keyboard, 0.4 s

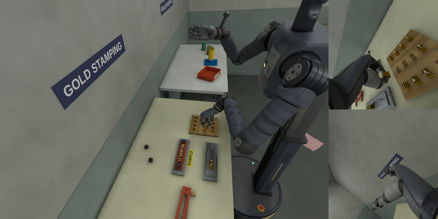R 169 269 888, -27 -17 -95, -93 -20 31, 96, tips 15 -12 123, 21 106 124, 4 106 125, -13 107 122, -28 104 102. L 194 796 751, -8 94 -33, 97 0 -25, 2, tips 15 -35 124, 15 -61 125, 7 -44 67, -9 -40 59, -21 -39 53. Base. Camera 1726, -6 65 76, 100 9 0

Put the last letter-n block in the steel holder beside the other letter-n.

L> a2 r1 s95 x2 middle 0 0 -2 ring -1 -1 -2 little 0 -1 -1
